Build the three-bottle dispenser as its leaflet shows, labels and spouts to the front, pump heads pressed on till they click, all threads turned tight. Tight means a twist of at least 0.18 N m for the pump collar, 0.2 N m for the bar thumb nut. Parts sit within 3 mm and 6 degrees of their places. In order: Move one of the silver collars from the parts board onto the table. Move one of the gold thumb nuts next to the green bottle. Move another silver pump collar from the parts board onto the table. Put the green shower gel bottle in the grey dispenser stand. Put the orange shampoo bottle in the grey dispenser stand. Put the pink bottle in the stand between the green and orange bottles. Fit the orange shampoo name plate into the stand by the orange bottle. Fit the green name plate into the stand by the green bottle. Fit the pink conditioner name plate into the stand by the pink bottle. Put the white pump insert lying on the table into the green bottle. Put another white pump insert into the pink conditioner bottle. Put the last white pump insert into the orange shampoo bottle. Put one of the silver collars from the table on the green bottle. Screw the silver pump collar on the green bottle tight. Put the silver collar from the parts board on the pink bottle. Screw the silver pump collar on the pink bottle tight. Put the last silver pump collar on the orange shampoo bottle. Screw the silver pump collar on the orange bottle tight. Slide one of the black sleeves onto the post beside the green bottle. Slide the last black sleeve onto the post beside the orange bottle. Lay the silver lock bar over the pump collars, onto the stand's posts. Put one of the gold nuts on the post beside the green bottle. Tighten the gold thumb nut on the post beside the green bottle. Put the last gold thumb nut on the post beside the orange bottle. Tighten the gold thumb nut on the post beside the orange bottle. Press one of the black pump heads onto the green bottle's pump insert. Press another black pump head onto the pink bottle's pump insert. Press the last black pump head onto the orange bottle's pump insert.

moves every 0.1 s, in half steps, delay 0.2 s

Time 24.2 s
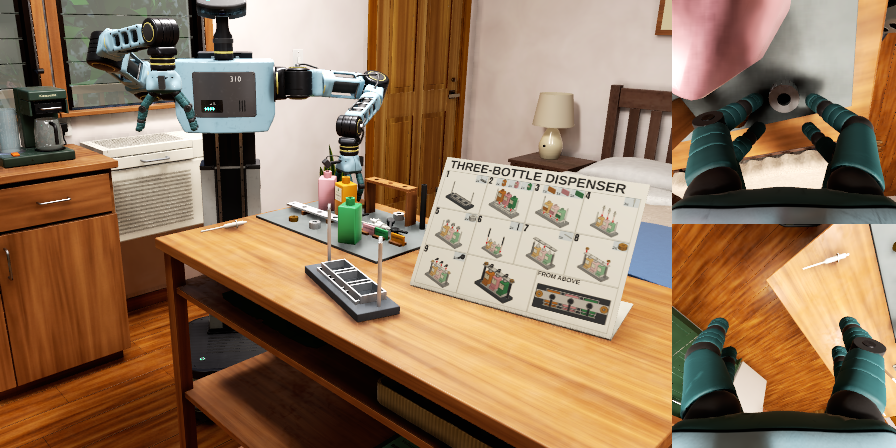C518 R396561636500600500599500514112t519434631i519566631m481566631r481434631e343519690 L511630724500600500454500589043t519530631i519471631m481470631r481530631e533552794

hold
hold
Lt500494500i500506500m500506500r500494500
Lt500488500i500512500m500512500r500488500
Lt500488500m500512500r500488500
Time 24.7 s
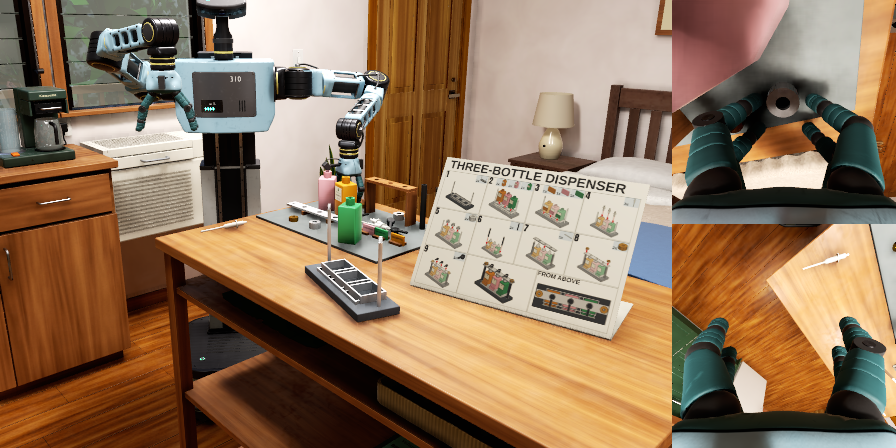C518 R396561636500600500599500514112t519434631i519566631m481566631r481434631e343519690 L511632724500600500454500589043t519530631i519471631m481470631r481529631e533551793

Lt500491497i500514496m500513496r500486496
Lt500482492i500530486m500527487r500473487
Lt500479490i500535481m500529484r500471484
Li500534482m500522488r500479488
